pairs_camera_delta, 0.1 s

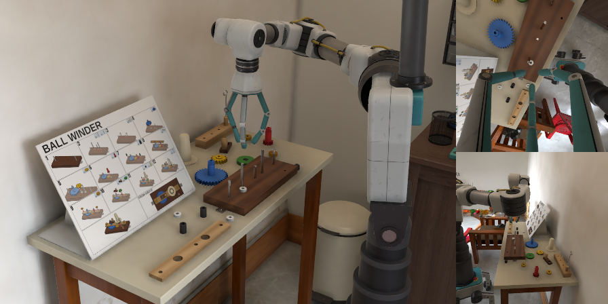R 48 -30 1678, -1 90 43, 76 28 -58, 33, tips 0 -23 199, 20 11 199, -20 11 199. Base. Camera 869, 1 -90 -43

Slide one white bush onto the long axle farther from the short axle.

position x=-5 y=+56 z=+30 rotation rx=+0.0 ry=-12.0 rz=-5.4 index index_x=+0 index_y=+0 index_z=+0 middle middle_x=+0 middle_y=+0 middle_z=+0 | base forward=+0 left=+0 turn_left=+0.0
